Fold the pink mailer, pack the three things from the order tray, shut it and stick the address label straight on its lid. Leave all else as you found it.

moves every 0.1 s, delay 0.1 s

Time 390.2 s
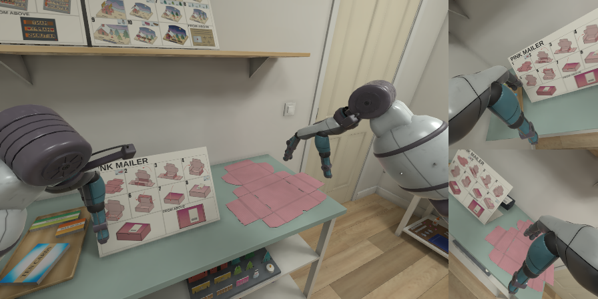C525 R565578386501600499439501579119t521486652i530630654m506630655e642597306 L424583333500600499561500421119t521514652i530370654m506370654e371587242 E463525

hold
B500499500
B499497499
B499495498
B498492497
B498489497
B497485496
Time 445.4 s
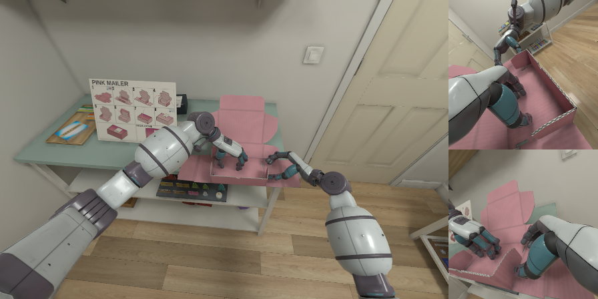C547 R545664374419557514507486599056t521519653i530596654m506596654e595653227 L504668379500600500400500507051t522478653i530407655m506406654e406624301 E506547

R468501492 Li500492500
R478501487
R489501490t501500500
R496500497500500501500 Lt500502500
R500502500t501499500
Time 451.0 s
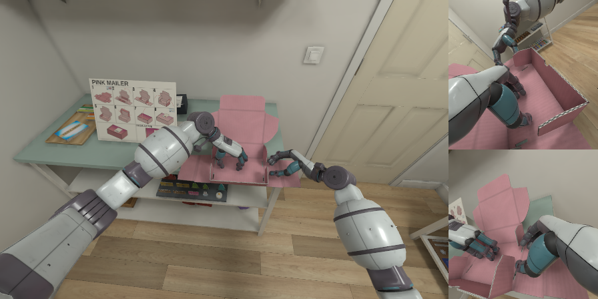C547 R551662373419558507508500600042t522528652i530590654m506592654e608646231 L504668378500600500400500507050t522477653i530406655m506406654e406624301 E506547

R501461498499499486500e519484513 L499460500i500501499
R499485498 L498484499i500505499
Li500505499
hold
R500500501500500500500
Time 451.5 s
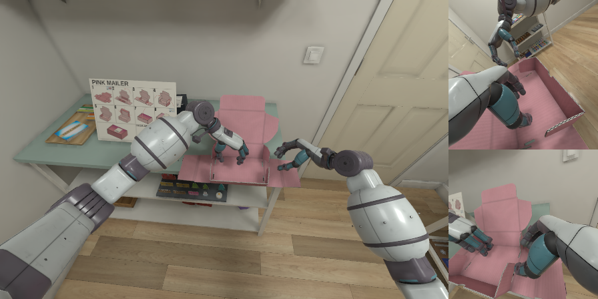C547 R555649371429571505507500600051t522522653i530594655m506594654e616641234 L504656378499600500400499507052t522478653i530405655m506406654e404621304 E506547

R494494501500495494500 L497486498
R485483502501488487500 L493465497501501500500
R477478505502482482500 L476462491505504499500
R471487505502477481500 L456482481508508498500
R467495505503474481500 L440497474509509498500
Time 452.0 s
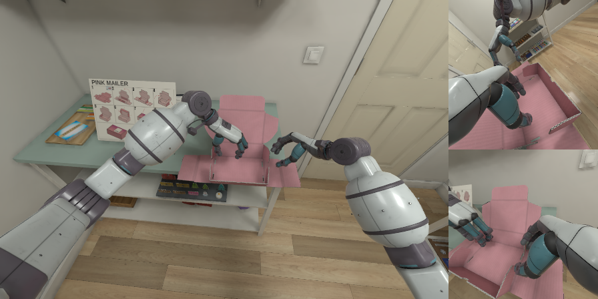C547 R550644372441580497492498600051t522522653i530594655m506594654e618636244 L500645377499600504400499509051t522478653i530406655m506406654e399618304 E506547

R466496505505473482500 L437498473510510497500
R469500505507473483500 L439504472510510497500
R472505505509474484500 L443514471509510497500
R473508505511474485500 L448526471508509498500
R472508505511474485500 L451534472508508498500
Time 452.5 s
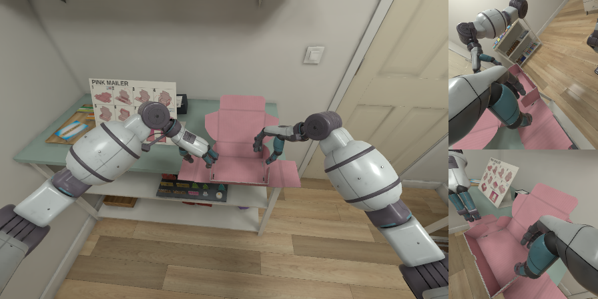C547 R535644374474596486447498585051t522522653i530594655m506594654e617627266 L471646363506597522403500526051t522478653i530406655m506406654e370615282 E506547

R473511504511476485500 L456539475510507497500
R476517504510479487500 L461540479514506495500
R484530502506485492500 L472541486519504493500e470490447
R493544501 L483540494523501491500e479496450
R500547500500499499500 L489538499526500490500
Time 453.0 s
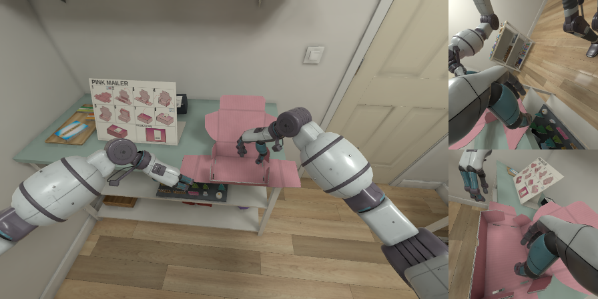C547 R524652377500600499418501557051t522522653i530594655m506594654e611624276 L450664353517589542407500537051t522478653i530406655m506406654e352611255 E506547

R501534500 L492537500526500489500
R500520500 L492535503525500490500
R500516500 L494527521519499493500
R500516499 L499516539511499497500
R501513500500500500500 L503505536
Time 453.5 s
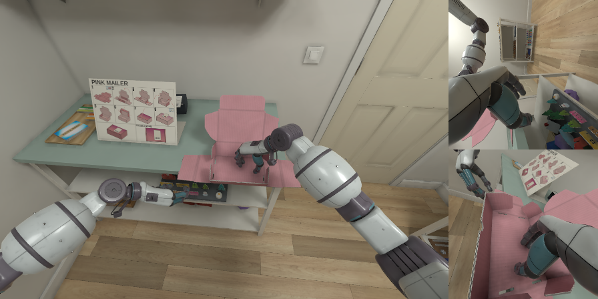C547 R524668377501600499417501556050t522522653i530593655m506594654e609628273 L446681357530561574407501537051t522478653i530406655m506406654e354620234 E506547

L503504516501500500500
Rt499500500 L501502503
Ri500502500
hold
Ri500502501
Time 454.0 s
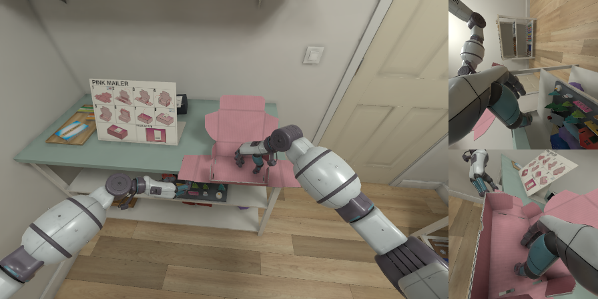C547 R524668378500600500417500556051t522522653i530593654m506594654e608629274 L447682366530557576407500537051t522478653i530406655m506406654e360626239 E506547

Rt499500501i500502501
Ri500503501 L501499502
hold
hold
hold
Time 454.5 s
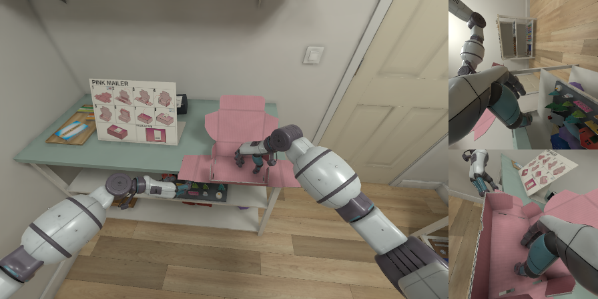C547 R524668378500600499417501556050t522522653i530593654m506594654e608628274 L447681366530557576407500537051t522478653i530406655m506406654e359626239 E506547

R501514500
R501516500i501504501 L500497502499500499500t500496500i500503500m500501500
Rt498499500 L499479503495500497500t500499500i500501500
L499461503491500493500t500498500i500502500
L503461504489499486500t499501500m500502500e494492506
Ri500505501 L509473503488498480500
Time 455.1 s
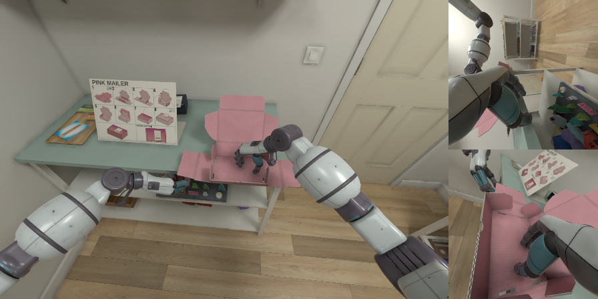C547 R524668378500600499418501557051t522522653i530592654m506594654e608628274 L447673366532560573407506536048t522476653i530408655m506406654e357622241 E506547

R501516499 L514481503488497478500
Ri500506501 L517482503487498478500m499501500
Rt498500500 L520483503485499479500i500499500
L522483504484501480500
Ri500507501 L524484504482504483500e514508519
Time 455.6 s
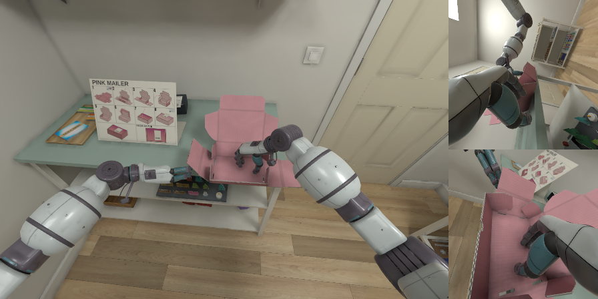C547 R524668378500600499418501557051t522522653i530592654m506594654e608629274 L454662366552560560416546527047t521477653i530408654m506409654e363629241 E506547

L526484504481507487500m500499501e510502527
L528483505480510491500m500498501e509497536
Ri501507501 L532483505480512494500e511495542
Rt498500500 L536480506482514497500m500498500e513493546
Ri501508501 L534482504485512499500e513493541
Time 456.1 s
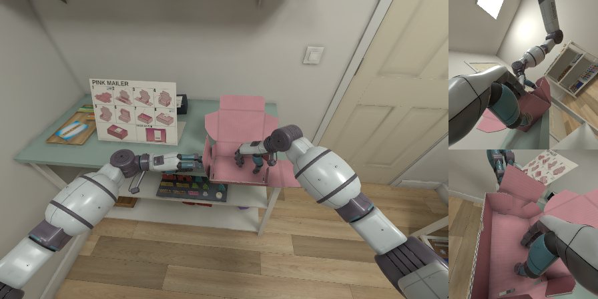C547 R524668378500600499417500556051t522522653i530593654m506594654e608629274 L469652366571563531431570517048t521477653i530408654m506409655e369630256 E506547

Rt497500500 L507498502497502500500
L474516500509492500500
Ri500508501 L454526498516487501500
L450525501515488502500m500501500e487505458
L451525506504495498500e493501481
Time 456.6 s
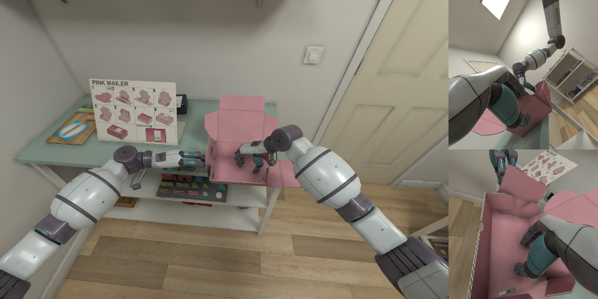C547 R524668378500600499418500557051t522522653i530593655m506594654e608629274 L467653366572562531431571517049t521477653i530408654m506407655e369630255 E506547

Rt497499500i501508501 L454524512491503493500e502499509
Ri501508501 L470516522483510490500e514498539
L488506532479514490500e526496560
L500499539478517492500e542497573
L505497538480517495500e552496574
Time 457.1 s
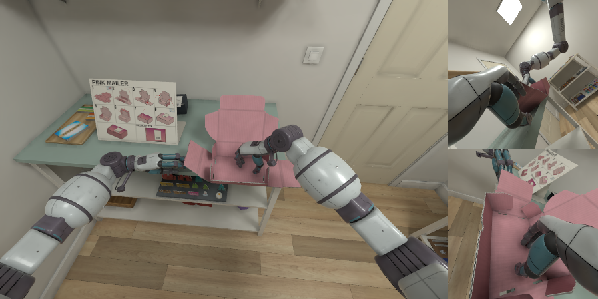C547 R524668378500600500418500557051t521522653i530593655m506594654e609629274 L449661372581556518441580511048t521477653i530408654m506408655e373630263 E506547

Ri501509500 L506498525487512498500e537496549
Ri501509501 L503500511494505500500
Rt496499501 L500503502
Ri500509501
R500512500 L500500503
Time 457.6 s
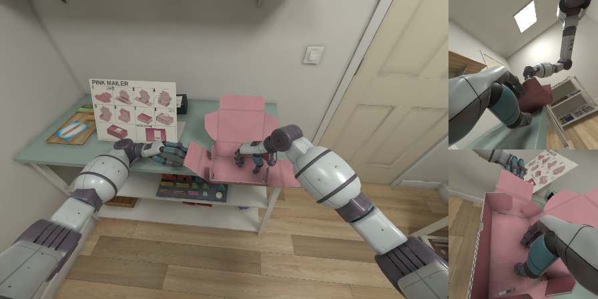C547 R524668378500600499418501557051t522522653i530594654m506594654e608629274 L450660380585553493448585504048t521477653i530408654m506408655e387629283 E506547

R501490500t497498500
R501465500
R501443501500501501500t500499500i500499500
R502442499499503503500t502501499i500493499
R507463498494510510500i500493499
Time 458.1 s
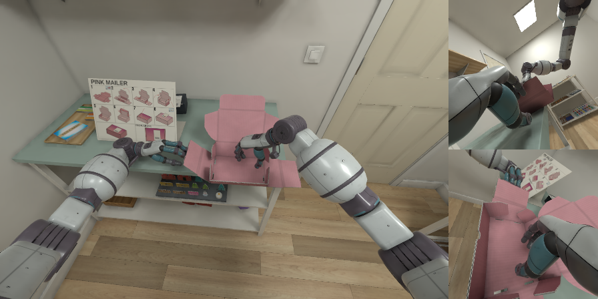C547 R524655377500600499418501557056t519521654i530602655m506594654e610625275 L450659380585553494447585504048t521477653i530408654m506408655e387629282 E506547

R513481499489517516500t502501500i500495500
R516493499486521520500
R516494499486523521500
R515494498487523521500
R515494498487522521500
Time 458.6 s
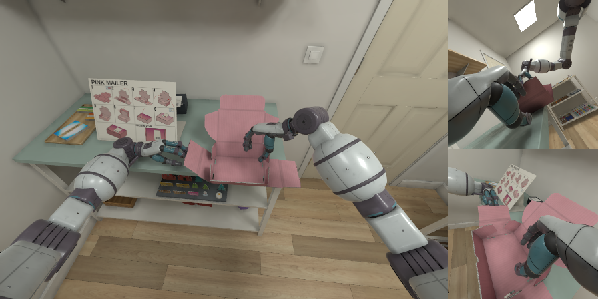C547 R528642376472595486439493579051t521522653i530594655m506594654e613627270 L450659380584553494447585504048t521477653i530408654m506408655e387629282 E506547

R515496500488521522500
R514499503489520523500
R513502506490520525500
R512503508491519526500
R512505509491518526500
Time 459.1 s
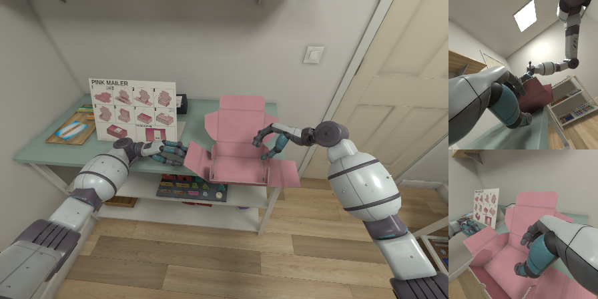C547 R534639377432572486475495597051t521522653i530594655m506594654e611636256 L450659380584553494447585504048t521477653i530408654m506408655e387629282 E506547

R511504509492518526500
R510505509492519527500
R509505508492519527500
R509505508491518526500
R508504508492517524500e464520479
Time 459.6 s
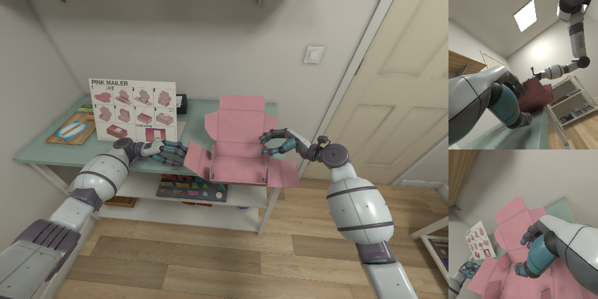C547 R539638383405532505507506600051t521522653i530594655m506594654e599648243 L450659380584553494447585504048t521477653i530408654m506408655e387629282 E506547

R505503505495512516500
R500502502498505507500
hold
hold
hold
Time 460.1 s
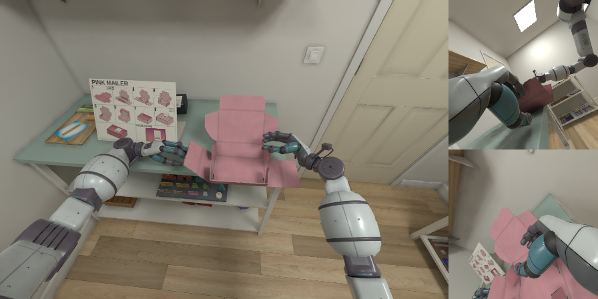C547 R541638386402510519521518596051t521522653i530594655m506594654e590653238 L450660380585553494447585504048t521477653i530408654m506408655e387629283 E506547

hold
R499500499
hold
hold
R500500500
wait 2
Rt497481500
Rt497485501
